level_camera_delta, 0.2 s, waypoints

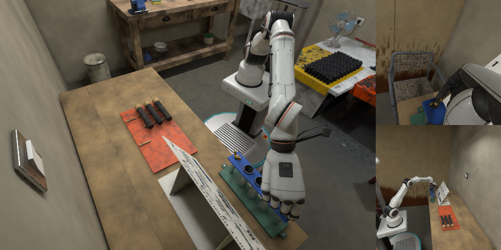R 334 634 256, 25 97 -5, -20 0 -98, 32, tips 21 30 177, 23 106 179, 9 61 105, -14 57 93, -31 55 85. Base. Camera 782, 2 74 67, 100 -3 0

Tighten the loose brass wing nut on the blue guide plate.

R492500507500501500499t500499500i498498500m500501499r500500500l500500500 B500500500
